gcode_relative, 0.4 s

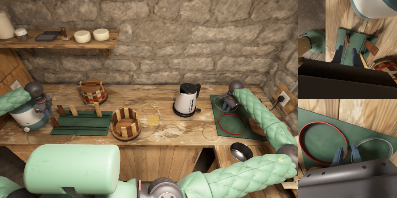R 681 -775 982, 0 0 -100, 95 31 0, 26. L 632 423 1062, 0 0 -100, 100 -8 0, 28. Base. Camera -91 -176 1873, 71 -4 -70, -5 -100 0

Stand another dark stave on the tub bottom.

T1 G91 G1 X-0.3 Y0.2 Z0.4
T2 G91 G1 X-0.4 Y0.3 Z-36.3 A-0.4 B-0.4 C-0.4 S23.5
